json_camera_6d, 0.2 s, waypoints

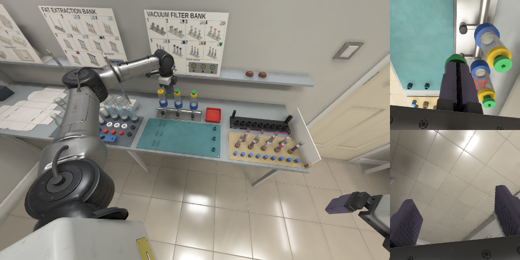R 329 196 251, 0 58 81, 57 67 -48, 94. L -144 -224 744, 1 59 81, 31 -77 56, 3. Head 55 54. Camera 1518, 0 -58 -81
{"right": {"position": [0.329, 0.196, 0.251], "rotation": [0.823, -0.463, 0.331, 0.569, 0.669, -0.479], "gripper": 0.094}, "left": {"position": [-0.144, -0.224, 0.744], "rotation": [-0.950, -0.248, 0.188, 0.312, -0.768, 0.560], "gripper": 0.003}, "head": [0.966, 0.949]}

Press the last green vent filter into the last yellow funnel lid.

{"right": {"position": [0.328, 0.196, 0.251], "rotation": [0.823, -0.462, 0.331, 0.568, 0.669, -0.479], "gripper": 0.094}, "left": {"position": [-0.182, -0.256, 0.769], "rotation": [-0.951, -0.249, 0.185, 0.311, -0.770, 0.557], "gripper": 0.000}, "head": [0.966, 0.949]}
